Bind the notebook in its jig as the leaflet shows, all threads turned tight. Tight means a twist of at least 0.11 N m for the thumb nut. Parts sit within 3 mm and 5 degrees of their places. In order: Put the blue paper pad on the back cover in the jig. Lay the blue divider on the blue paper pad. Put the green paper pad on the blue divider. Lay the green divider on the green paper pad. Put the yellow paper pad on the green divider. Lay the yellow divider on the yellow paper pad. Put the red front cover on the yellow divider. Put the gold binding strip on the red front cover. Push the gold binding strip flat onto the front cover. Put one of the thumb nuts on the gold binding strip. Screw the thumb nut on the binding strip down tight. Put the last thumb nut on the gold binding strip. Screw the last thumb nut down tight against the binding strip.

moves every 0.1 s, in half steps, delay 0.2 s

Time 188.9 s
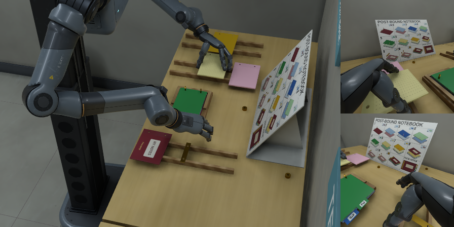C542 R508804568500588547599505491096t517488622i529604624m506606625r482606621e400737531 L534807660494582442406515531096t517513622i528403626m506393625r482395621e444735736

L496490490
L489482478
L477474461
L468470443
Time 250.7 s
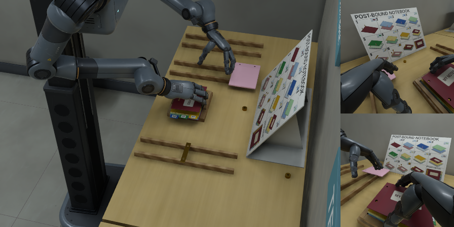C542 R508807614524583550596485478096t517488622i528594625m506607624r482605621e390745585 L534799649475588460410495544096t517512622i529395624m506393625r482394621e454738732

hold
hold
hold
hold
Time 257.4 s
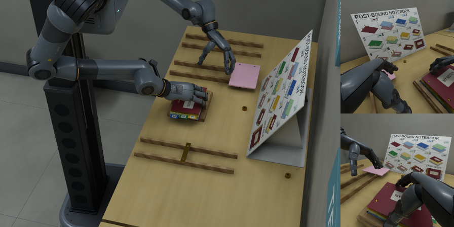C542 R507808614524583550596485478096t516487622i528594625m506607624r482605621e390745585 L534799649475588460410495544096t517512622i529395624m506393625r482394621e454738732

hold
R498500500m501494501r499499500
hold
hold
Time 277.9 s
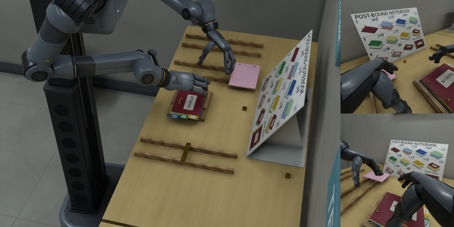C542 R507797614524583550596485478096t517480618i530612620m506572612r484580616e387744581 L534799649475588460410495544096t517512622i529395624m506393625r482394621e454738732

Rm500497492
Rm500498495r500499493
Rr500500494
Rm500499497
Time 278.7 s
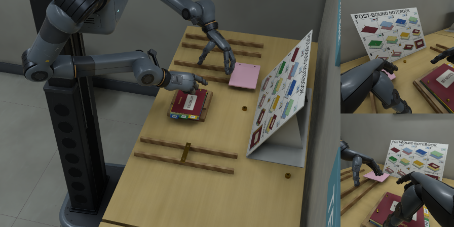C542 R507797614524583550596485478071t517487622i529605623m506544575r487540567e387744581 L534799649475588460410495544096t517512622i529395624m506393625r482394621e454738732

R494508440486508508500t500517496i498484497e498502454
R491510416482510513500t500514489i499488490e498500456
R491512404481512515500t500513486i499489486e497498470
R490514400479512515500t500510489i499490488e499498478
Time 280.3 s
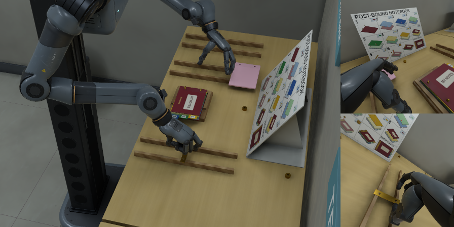C542 R500808545501600501590500456024t517519608i526574609m506544573r487540566e390745559 L534799649475588460410495544096t517512622i529395624m506393625r482394621e454738732

hold
R500500502
hold
hold
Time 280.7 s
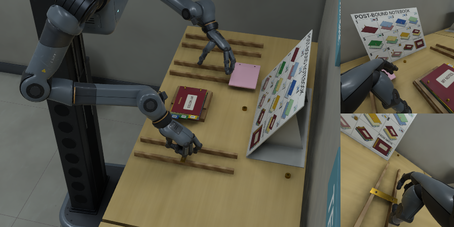C542 R500808544500600500589500455025t517518607i527575609m506544575r487540567e391745559 L534799649475588460410495544096t517512622i529395624m506393625r482394621e454738732

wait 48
R504506506t500505500i500495500
R506510514
R509514518498498500500i500495500
R509514518t500499500i500499500
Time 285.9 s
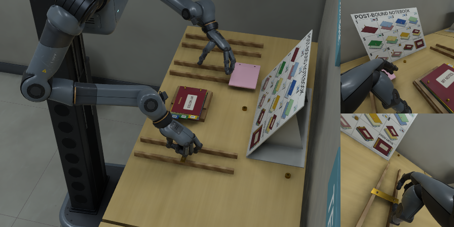C542 R500809545500600500589500455020t517521607i526571609m506544575r487540567e391746560 L534799649475588460410495544096t517512622i529395624m506393625r482394621e454738732

R506514514498498500500t500501499i500498499m500500498r500500499
R504516510t500501500i500499500m500499500r500500501
R502516504t500501500i500498500r500500499
R500514502t500501501i500500501m500500501r500500501
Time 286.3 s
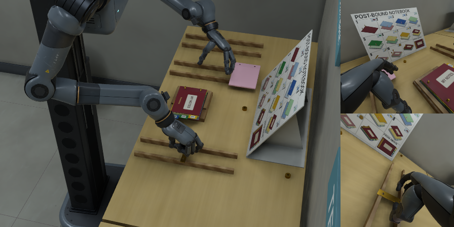C542 R502813548500600498590500457017t517523607i526569608m506544574r487540566e393747562 L534799649475588460410495544096t517512622i529395624m506393625r482394621e454738732

R500512500
R500512500
R500508500
hold
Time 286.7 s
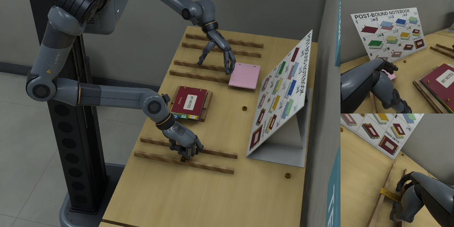C542 R502815548500600499590500457016t517523608i526569609m506544575r487540567e394748562 L534799649475588460410495544096t517512622i529395624m506393625r482394621e454738732

hold
Rt500503500i500497500
Rt500505500i500495500
Ri500495500
Ri500495500
Ri500495500
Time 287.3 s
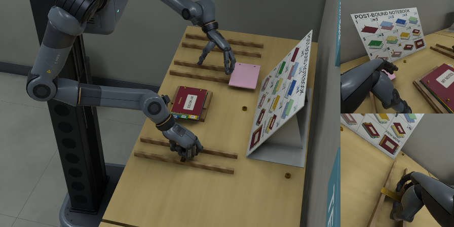C542 R502816549500600499590500457011t517527608i526565609m506544575r487540567e394748562 L534799649475588460410495544096t517512622i529395624m506393625r482394621e454738732

Rt500502500i500495500
Rt500502500i500495500
Rt500503500i500495500
Rt500503500i500495500
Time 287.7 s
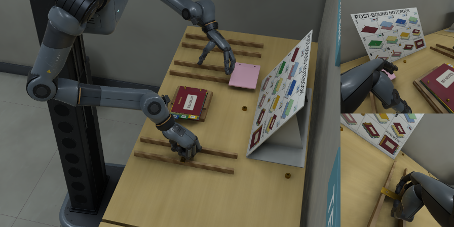C542 R502816549500600499590500457007t518529608i525560609m506544575r487540567e394748562 L534799649475588460410495544096t517512622i529395624m506393625r482394621e454738732

Rt500500499i500499499
Rt500502498i500497498m500500499r500500498
Rt501503498i500497497m500500497r500500497
Rt501505498i500495498
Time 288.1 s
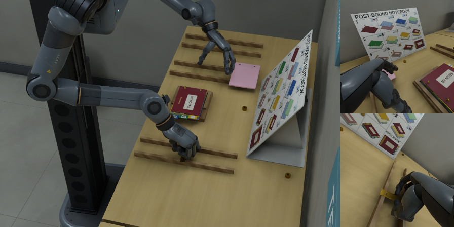C542 R502816549500600499590500457003t517531608i525557610m506544575r487540567e394748562 L534799649475588460410495544096t517512622i529395624m506393625r482394621e454738732

Rm500500497r500500497
R500498500m500500497r500500497
R500494500m500500497r500500497
R500488500m500500497r500500497
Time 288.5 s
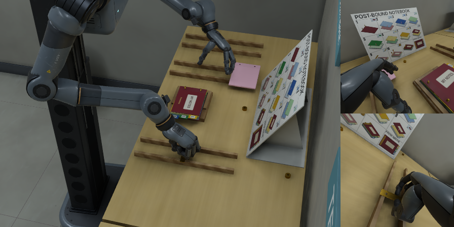C542 R502816549500600499590500457003t517530608i525556609m506544572r487540564e394748562 L534799649475588460410495544096t517512622i529395624m506393625r482394621e454738732

R500484500
R500480500m500500497r500501498
R500472500
R500466500
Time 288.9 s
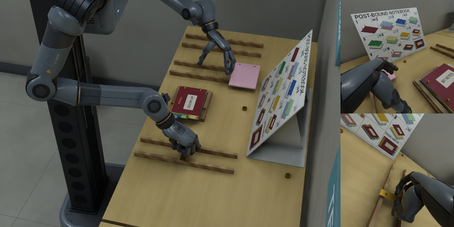C542 R502813549500600499590500457003t517530608i525556609m506544568r487540560e393747562 L534799649475588460410495544096t517512622i529395624m506393625r482394621e454738732

R498466498m500501499r500501499
R500470498
R500484500
hold
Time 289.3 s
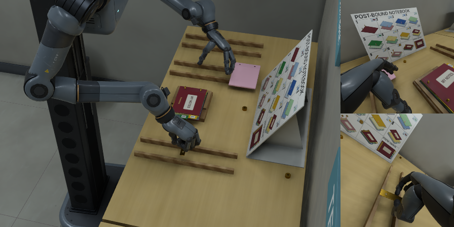C542 R502806548500600499590500456004t517530608i525556609m506545566r487542559e392747561 L534799649475588460410495544096t517512622i529395624m506393625r482394621e454738732

hold
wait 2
R500498500
hold
hold
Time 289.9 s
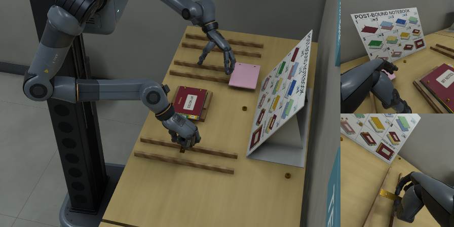C542 R502805548500600499590500457004t517530608i525556609m506545565r487542558e392747561 L534799649475588460410495544096t517512622i529395624m506393625r482394621e454738732

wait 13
R500500502
R500498510500492500500
R503496522500482500500
R503494534500474500500
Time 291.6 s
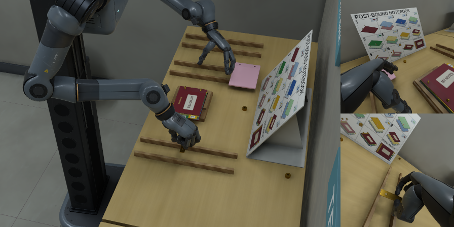C542 R502805549500600499591500459004t517530608i525556609m506545565r487542558e392746560 L534799649475588460410495544096t517512622i529395624m506393625r482394621e454738732

R503494542500466500500
R504494546500464500500
R506492546500464500500e510490450
R506494548500464500500
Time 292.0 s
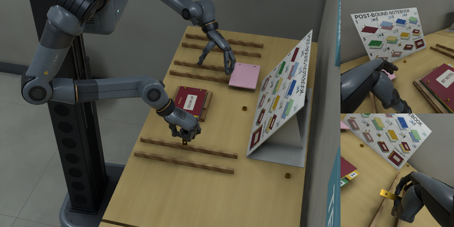C542 R503803558500600498598500481004t517530608i525556609m506545565r487542558e392745553 L534799649475588460410495544096t517512622i529395624m506393625r482394621e454738732

R506494548502462500500
R506496548502462500500
R506498550500464500500
R506498552500464500500
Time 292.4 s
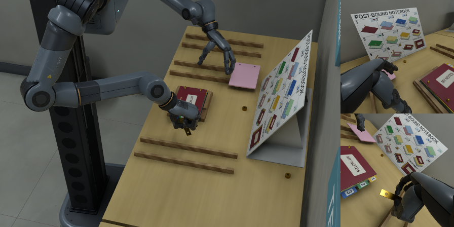C542 R504802568501600499600500507004t517530608i525556609m506545565r487542558e395743545 L534799649475588460410495544096t517512622i529395624m506393625r482394621e454738732

R506498552502464502500
R506500552502464502500
R506500552500464500500
R506498552500464500500
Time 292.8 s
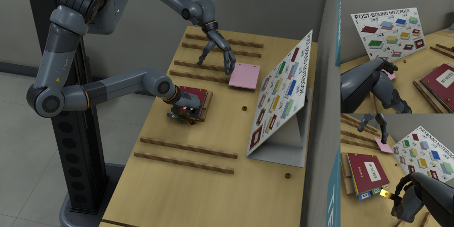C542 R506802580500600499594500534004t517530608i525556609m506545565r487542558e402742537 L534799649475588460410495544096t517512622i529395624m506393625r482394621e454738732

R506498552502464500500
R508500552502462500500
R508500554500462500500
R508500554500464502500
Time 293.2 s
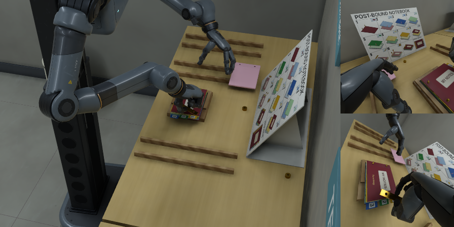C542 R507802593501600499579500562004t517530608i525556609m506545565r487542558e416742530 L534799649475588460410495544096t517512622i529395624m506393625r482394621e454738732

R506502556502466502500
R506504556502468500500
R506506554500472500500
R508508552500476500500
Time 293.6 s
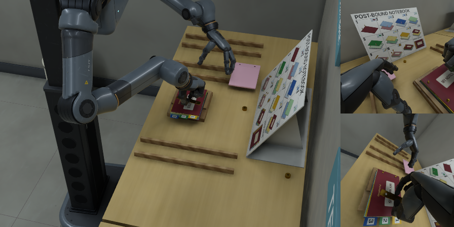C542 R509803604500600500562500578004t517530608i525556609m506545565r487542558e426743528 L534799649475588460410495544096t517512622i529395624m506393625r482394621e454738732

R508510550502478500500
R506508544502482500500
R503506534500488500500
R501504518500494500500
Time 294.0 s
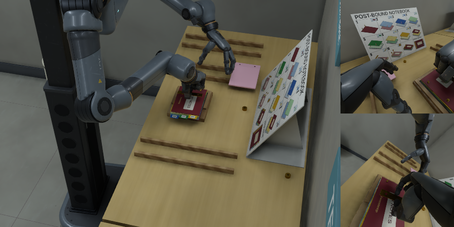C542 R510805616500600500545500589004t517530608i525556609m506545565r487542558e439746532 L534799649475588460410495544096t517512622i529395624m506393625r482394621e454738732

hold
hold
hold
hold
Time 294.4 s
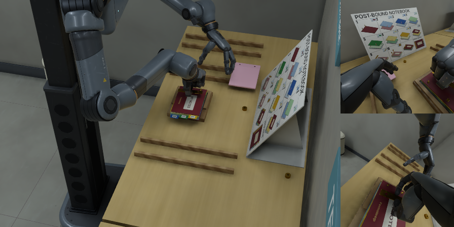C542 R510806618500600500543500590004t517530608i525556609m506545565r487542558e441746533 L534799649475588460410495544096t517512622i529395624m506393625r482394621e454738732

hold
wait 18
Rt502504499i500495497
hold
hold
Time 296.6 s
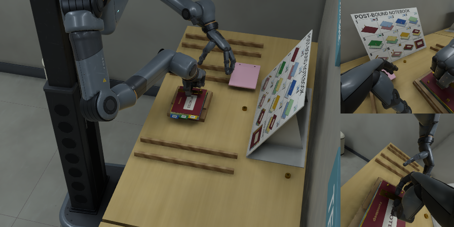C542 R510805618500600500543500590004t517530608i525556609m506545565r487542558e441746533 L534799649475588460410495544096t517512622i529395624m506393625r482394621e454738732

hold
hold
R500500502
R502500508
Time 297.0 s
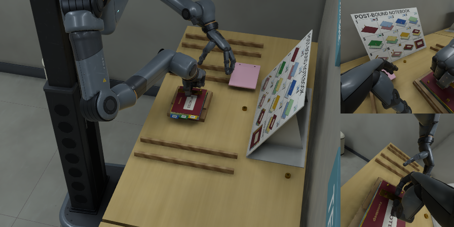C542 R510805618500600500543500590004t518529609i525555608m506545565r487542558e441746533 L534799649475588460410495544096t517512622i529395624m506393625r482394621e454738732

R507500518498502502500
R509500524496504504500
R509500526
R507502526498504502500
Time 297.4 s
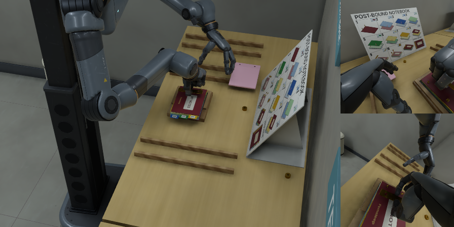C542 R511806620499600500544501590004t518529609i525554608m506545565r487542558e442747535 L534799648475588460410495544096t517512622i529395624m506393625r482394621e454738732

R507502526498504502500t501506497i500498499
R507504518498502502500
R504506512498502502500
R502506506
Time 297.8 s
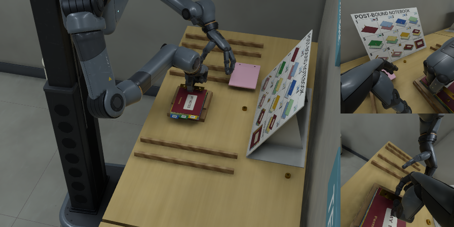C542 R513806626497600498546503589004t518529609i525555608m506545565r487542558e445749540 L534799649475588460410495544096t517512622i529395624m506393625r482394621e454738732

hold
hold
hold
hold
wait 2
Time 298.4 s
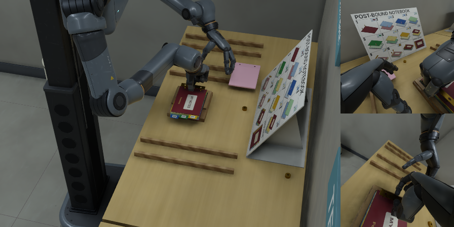C542 R513807627496600497547505588004t518530608i525555608m506545565r487542558e447750542 L534799649475588460410495544096t517512622i529395624m506393625r482394621e454738732

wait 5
R500502498
R500504498
R500506498
R500506500
R500506500
R500508500
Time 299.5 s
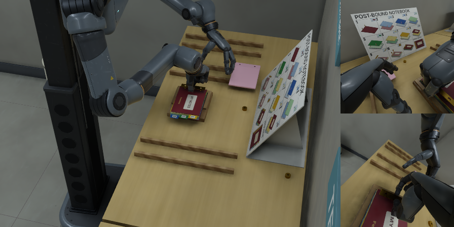C542 R513808627496600497547504588004t518530608i525555608m506545565r487542558e446750542 L534799649475588460410495544096t517512622i529395624m506393625r482394621e454738732

R498508500
R498506500
R498506500
hold
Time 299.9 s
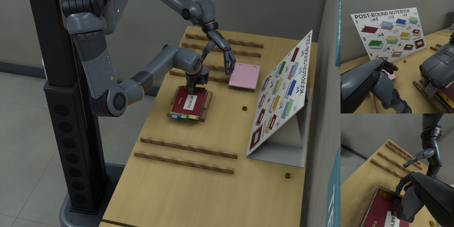C542 R513809627496600497547504588004t517530608i525555608m506545565r487542558e446750543 L534799649475588460410495544096t517512622i529395624m506393625r482394621e454738732

hold
hold
hold
hold
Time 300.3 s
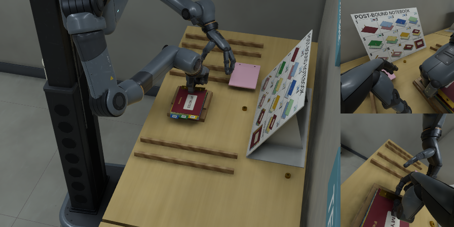C542 R513809627496600497547504588004t517530608i525555608m506545565r487542558e446750543 L534799649475588460410495544096t517512622i529395624m506393625r482394621e454738732

hold
Ri500498501
hold
hold
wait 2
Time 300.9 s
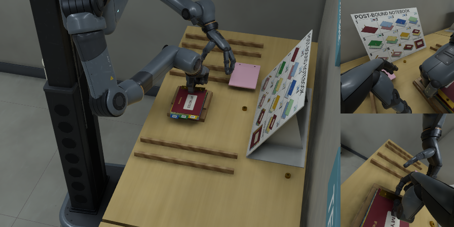C542 R513809627496600497547504588004t517530608i525555608m506545565r487542558e446750543 L534799649475588460410495544096t517512622i529395624m506393625r482394621e454738732

hold
hold
hold
hold
hold
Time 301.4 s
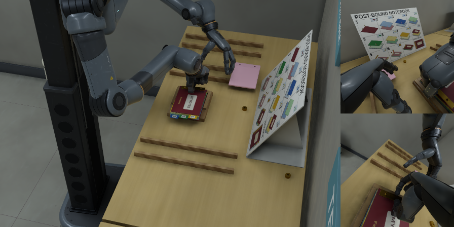C542 R513809627496600497547504588004t517530608i525556609m506545565r487542558e446750543 L534799649475588460410495544096t517512622i529395624m506393625r482394621e454738732

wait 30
Ri500497498
hold
hold
hold
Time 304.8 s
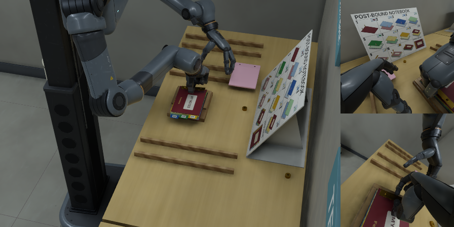C542 R513809627496600497547504588004t517530608i525556609m506545565r487542558e446750543 L534799649475588460410495544096t517512622i529395624m506393625r482394621e454738732

hold
hold
hold
hold
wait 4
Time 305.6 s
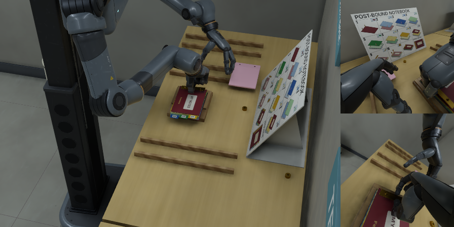C542 R513809627496600497547504588004t517530608i525556608m506545565r487542558e446750543 L534799649475588460410495544096t517512622i529395624m506393625r482394621e454738732

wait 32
R500502498
R500500500
R500498500500496500500
R500498502500492500500
R500500502500494500500
hold
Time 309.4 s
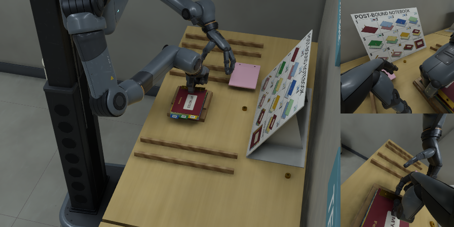C542 R513809627496600497546505589004t517530608i525556608m506545565r487542558e447750542 L534799649475588460410495544096t517512622i529395624m506393625r482394621e454738732

R500500500
R500502500
R500504500
hold
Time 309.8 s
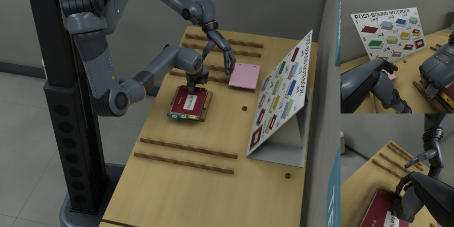C542 R513810627496600497544505590004t518530608i525556609m506545565r487542558e448750542 L534799649475588460410495544096t517512622i529395624m506393625r482394621e454738732

hold
hold
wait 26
Rt501505498i500498500 L502492508
R500498500t500502499i500499500 L505482522
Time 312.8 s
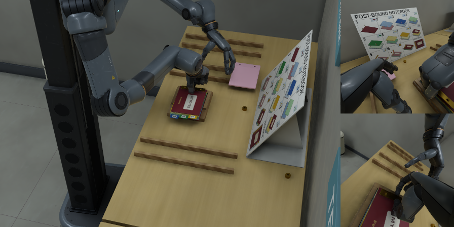C542 R513810627496600497544504590004t518530608i525556609m506545565r487542558e448750542 L534799649475588460410495544096t517512622i529395624m506393625r482394621e454738732

R500484500t500499500i500500499 L509466540
R502468500500498500500t500499500i500500499 L516452555
R514456494500494498500t500499500i500501499 L518448569
R534454487500490498500t500497500i500505500m500500501r500500501 L521448573
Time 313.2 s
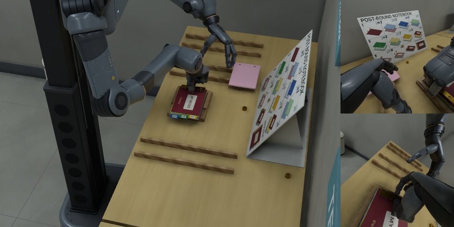C542 R514807627496600497543504590004t517530608i525556609m506545565r487542558e448750542 L536794655475588460410495544096t517512622i529395624m506393625r482394621e454734736

R563470474500482496500t500493500i501511501m500499505r500499504 L521452573
R589490463502474494500t500489501i501515501m500499507r500499505 L521462571
R603500458502470494500m500499507r500499505 L523474571
R603502458502470494500t500496500r500499504 L520486567e494476512
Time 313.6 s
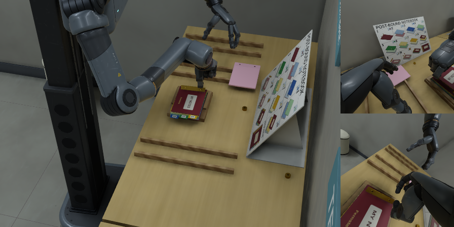C542 R526800622500600497530503595015t517523608i526566609m506544570r487541562e460743538 L540782673476588460410495544096t517512622i529395624m506393625r482394621e455718747

R595506463502472494500m500500503r500499503 L514498552
R587510465502476494500 L507506534
R581516465502480494500r500500501 L503504516500498500500
R575520469502482494500 L500502504
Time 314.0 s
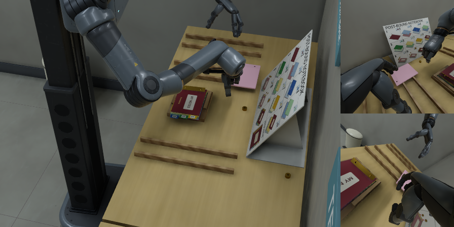C542 R548802614505600499510501600022t517519608i526573609m506544575r487540566e476735541 L544781684475588460410495544096t517512622i529395624m506393625r482394621e454715749

R557520476500486496500
R537516483500490496500
R518508491
hold
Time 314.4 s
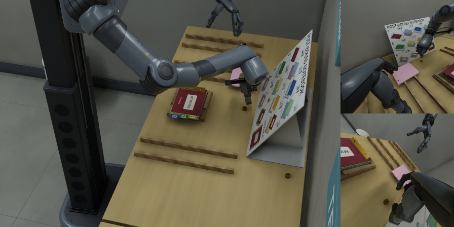C542 R561806609508600501498499600022t517519608i526573609m506544575r487540566e485731549 L544781685475588459410495543096t517512622i529395624m506393625r482394621e454715749

hold
hold
hold
hold
